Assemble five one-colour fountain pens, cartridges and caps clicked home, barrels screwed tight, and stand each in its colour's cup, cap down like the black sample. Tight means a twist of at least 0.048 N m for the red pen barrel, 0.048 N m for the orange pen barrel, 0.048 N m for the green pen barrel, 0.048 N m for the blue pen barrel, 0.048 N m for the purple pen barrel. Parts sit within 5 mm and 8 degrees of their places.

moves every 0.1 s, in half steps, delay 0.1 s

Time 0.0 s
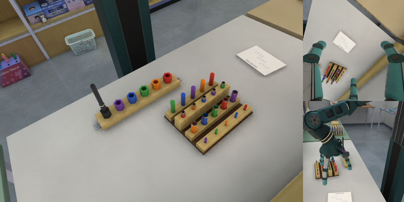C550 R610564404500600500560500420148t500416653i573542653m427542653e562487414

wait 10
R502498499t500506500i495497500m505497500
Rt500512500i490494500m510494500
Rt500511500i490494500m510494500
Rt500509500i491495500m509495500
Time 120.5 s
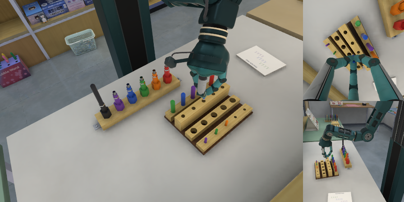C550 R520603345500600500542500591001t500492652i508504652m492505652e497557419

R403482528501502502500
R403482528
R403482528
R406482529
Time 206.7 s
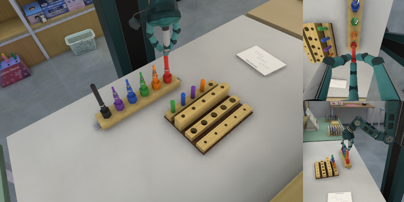C550 R500592381500600500494500600011t500486652i512507652m488507652e480562455

R501500502500592500500t500513493i484491490m517490489
R502500499500596500500t500512494i485491491m516491490
R502498499500596500500m515491491
R501498497501592502500t500509495i488493493m512493493
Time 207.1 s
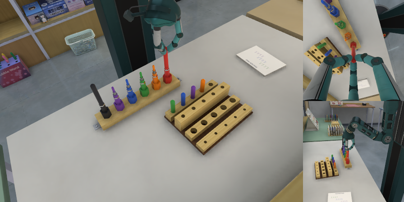C550 R500592381501600500557500582009t500488651i511507651m489506651e482562447

R499500498501564502500t500503499i495497498m505497498
R500500500501530502500t500499500i501500500m499500500
Rt500499500
R500500500500496500500t500499499i501501499m499501499
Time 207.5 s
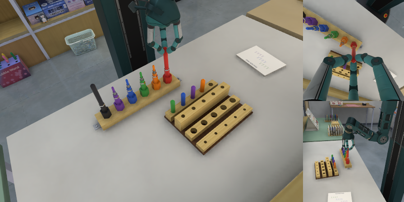C550 R500592381500600500584500554012t500486652i513507652m488507652e485562442

R500500500500464500500t500498499i502501499m498501499
R500500500502428499500i502501500
R500500500502408499500
R499500503499404498500t500498501m498501501
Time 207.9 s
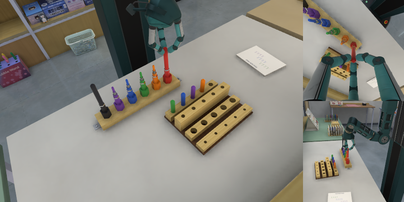C550 R500592381500600501560499580016t500484651i515508651m486508651e482562448

R499500503497404499500t500498501i501501501m498501501
R500500500497408499500t500499501i500500501m499500501
R501498497499436498500t500503501i497498501m503499501
R499498498499470498500
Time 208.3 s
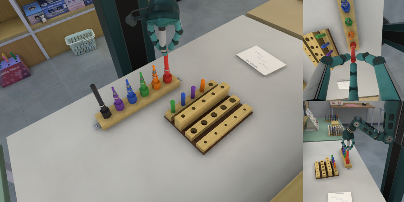C550 R500592381500600500497500600019t500482652i515509652m485509652e480562455

R500500500t500501499i498499499m501499499
R500502500500504500500t500506497i492495496m508496496
R501500502500536500500t500510495i487493493m512493493
R498500501500572500500t500514494i483490490m517490490
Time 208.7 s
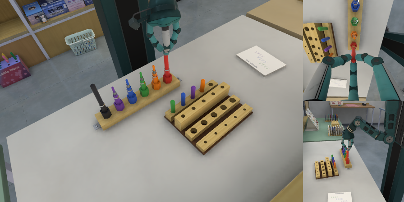C550 R500592381500600500494500600010t500486651i511507652m488507651e480562455

R500500500500592500500t500513494i483490490m517490490
R502500499501596502500
R502500499501598502500
R501500497500594500500t500510495i487493492m513493492
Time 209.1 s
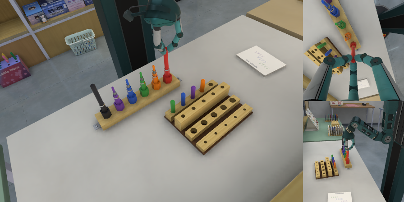C550 R500592381500600500557500582008t500487651i510506651m489506651e483562447

R499500498500564500500t500504498i495497497m505497497
R500500500501528502500t500499500i501500500m499500500
R501500502501508502500t500499500
R500500500500498500500t500498500i501501500m499501500
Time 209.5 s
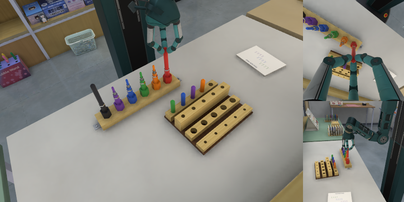C550 R500592381500600500584500555011t500486652i512507652m488507652e485562442

R500500500502464499500t500498500i502501500m498501500
R500500500502426499500t500498500
R500500500500408500500
R498500501498404501500t500498500i502501500m498501500
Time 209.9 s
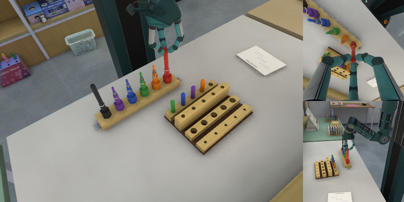C550 R500592381500600501560499580016t500484652i514508652m486508652e482562448

R498500501500404500500i502501500
R500500500499408498500t500501501i499499501m501500501
R502500499497436499500t500504501i497498501m503498501
R500500500497472499500i497498500
